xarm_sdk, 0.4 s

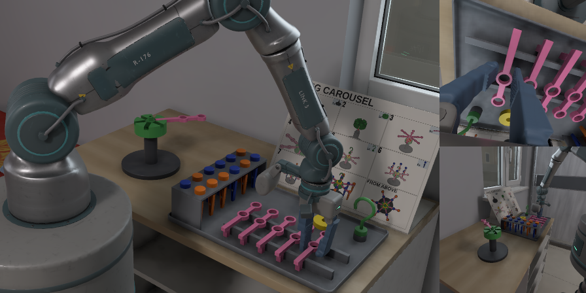R 393 -416 33, -1 1 -100, 22 98 1, 28. Base. Camera -744 -704 835, 82 37 -44, 43 -90 3
arm.set_servo_cartesian([392.8, -415.8, 32.7, 179.4, -0.5, 167.3])
arm.set_gripper_position(263)
base.move(0.0, 0.0, 0.0)

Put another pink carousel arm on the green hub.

arm.set_servo_cartesian([393.2, -415.9, 43.1, 179.5, -0.4, 167.3])
arm.set_gripper_position(176)
